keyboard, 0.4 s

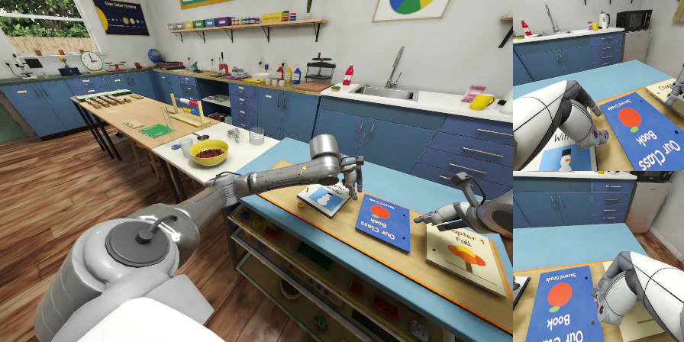R 478 418 316, -36 87 34, 89 21 40, 0, tips 22 48 87, 19 50 134, 6 47 81, -11 36 72. L 352 418 437, 37 87 -33, -66 0 -75, 18, tips 15 -26 134, 16 -75 135, 7 -47 80, -10 -35 73. Base. Camera 487, 0 59 80, 100 0 0

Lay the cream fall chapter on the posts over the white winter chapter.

R> d76 s53 q3 L> d70 s60 q3
